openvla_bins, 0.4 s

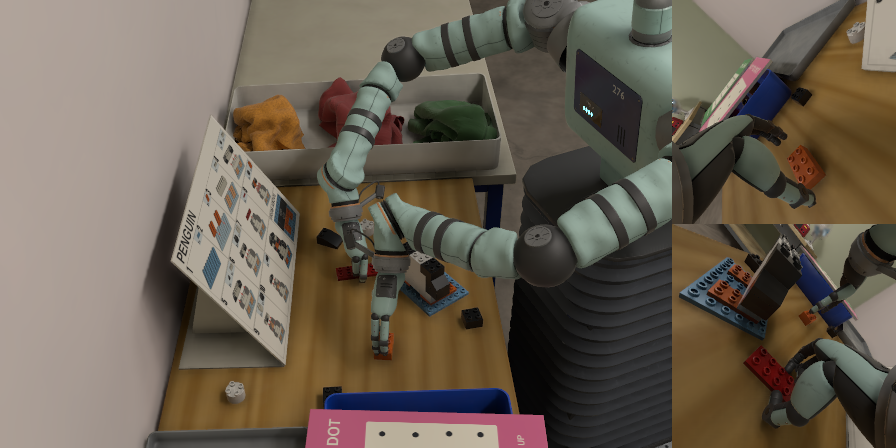R 47 99 1557, 7 77 63, 14 62 -78, 17, tips 14 18 90, 14 58 92, 5 38 53. L 82 189 1372, 7 76 64, 14 -65 75, 71, tips 12 3 104, 19 -81 105, 5 -81 105. Base. Camera 1083, -7 -76 -65

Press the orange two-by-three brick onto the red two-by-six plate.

128 128 128 128 128 128 5 128 128 128 128 128 128 128 128 128 130 144 141 129 127 129 191 129 124 128 129 132 128 128 133 128 128 128 128
